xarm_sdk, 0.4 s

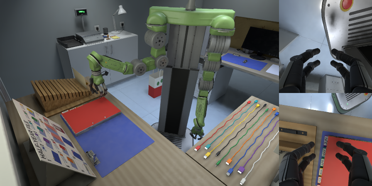R 340 -522 929, -4 -5 -100, 43 90 -6, 58, tips 19 -37 147, 18 37 147, -18 37 147, -18 -37 147. L 42 225 405, -33 11 -94, -26 -97 -2, 29, tips 18 23 146, 18 -22 147, -18 -22 147, -18 22 147. Base. Camera 1223 -14 1576, -81 -20 -55, -25 97 1
right.set_servo_cartesian([340.5, -522.2, 929.0, -176.5, -0.9, 154.7])
right.set_gripper_position(388)
right.move_thumb(18.9, -36.6, 146.9)
right.move_index(18.4, 36.9, 146.9)
right.move_middle(-18.4, 36.7, 146.8)
right.move_ring(-18.4, -36.8, 146.8)
left.set_servo_cartesian([42.4, 225.2, 404.7, -178.9, 20.5, -14.4])
left.set_gripper_position(197)
left.move_thumb(18.4, 22.8, 146.4)
left.move_index(18.4, -22.4, 146.7)
left.move_middle(-18.4, -22.4, 146.7)
left.move_ring(-18.4, 22.4, 146.7)
base.move(0.0, 0.0, 0.0)

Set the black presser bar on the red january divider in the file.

right.set_servo_cartesian([256.6, -578.7, 933.1, -178.9, -0.3, 145.1])
right.set_gripper_position(389)
right.move_thumb(18.9, -36.8, 146.9)
right.move_index(18.4, 37.2, 146.9)
right.move_middle(-18.4, 37.0, 146.8)
right.move_ring(-18.4, -37.1, 146.9)
left.set_servo_cartesian([42.3, 225.2, 404.7, -178.9, 20.5, -14.4])
left.set_gripper_position(198)
left.move_thumb(18.4, 22.5, 147.0)
left.move_index(18.4, -23.3, 147.1)
left.move_middle(-18.4, -23.3, 147.1)
left.move_ring(-18.4, 23.3, 147.1)
